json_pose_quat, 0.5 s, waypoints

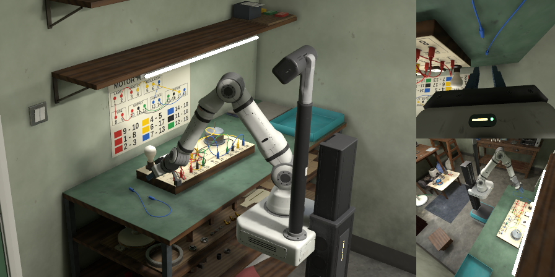R 618 170 123, 75 -8 -66, 9 100 -1, 29. Base. Camera -1007 1899 1337, 56 -73 -40, -79 -61 1
{"arm": {"position": [0.618, 0.170, 0.123], "rotation": [0.414, 0.042, 0.909, -0.023], "gripper": 0.029}, "base": [0.000, 0.000, 0.000]}

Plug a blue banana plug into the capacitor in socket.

{"arm": {"position": [0.627, 0.164, 0.035], "rotation": [0.423, 0.036, 0.905, -0.014]}}
